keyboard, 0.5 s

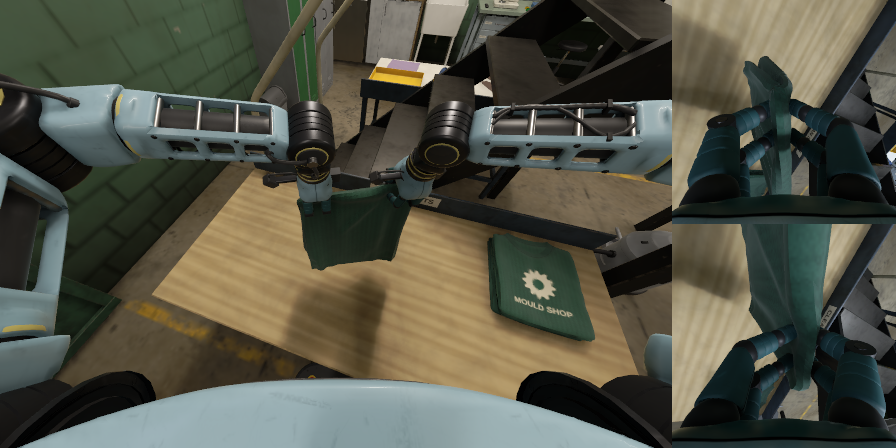R 147 397 359, -5 95 32, -15 -32 93, 3, tips 18 7 127, 19 26 130, -19 25 130, -19 7 126. L -47 392 346, -5 95 31, -15 -32 94, 4, tips 19 9 129, 19 -12 128, -19 -10 128, -19 9 129. Base. Head 0 54. Camera 821, 0 81 58, 100 0 0

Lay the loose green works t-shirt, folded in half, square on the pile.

R> d8 f1 s5 i2 e7 x3 L> d8 w19 i2 e7 x4
